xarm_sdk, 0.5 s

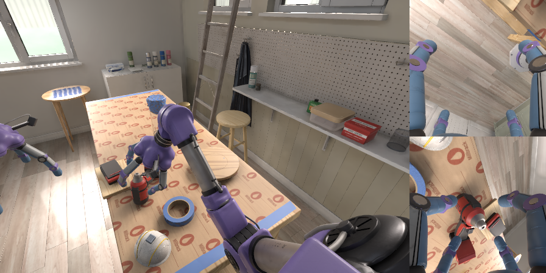R 633 -200 1056, 35 40 -85, 90 12 43, 112, tips 0 -66 179, 65 0 179, 0 66 179, -65 0 179. L 767 122 1131, 0 4 -100, -28 -96 -4, 195, tips 0 110 179, 110 0 179, 0 -110 179, -110 0 179. Camera 90 -56 1551, 66 -52 -54, -62 -78 0
right.set_servo_cartesian([633.0, -199.9, 1055.7, 153.3, -18.3, 106.7])
right.set_gripper_position(485)
right.move_thumb(0.0, -65.5, 179.1)
right.move_index(65.3, 0.1, 178.7)
right.move_middle(-0.3, 65.7, 179.1)
right.move_ring(-65.3, 0.0, 178.8)
left.set_servo_cartesian([766.8, 121.5, 1131.0, -177.7, 0.7, -16.4])
left.set_gripper_position(850)
left.move_thumb(0.0, 109.8, 178.8)
left.move_index(109.9, 0.0, 178.8)
left.move_middle(0.0, -109.9, 178.8)
left.move_ring(-109.9, 0.0, 178.8)

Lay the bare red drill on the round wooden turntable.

right.set_servo_cartesian([638.1, -183.0, 992.7, 153.3, -18.3, 106.2])
right.set_gripper_position(488)
right.move_thumb(0.0, -65.7, 179.2)
right.move_index(65.0, 0.1, 178.4)
right.move_middle(-0.4, 65.9, 179.1)
right.move_ring(-65.2, 0.0, 178.9)
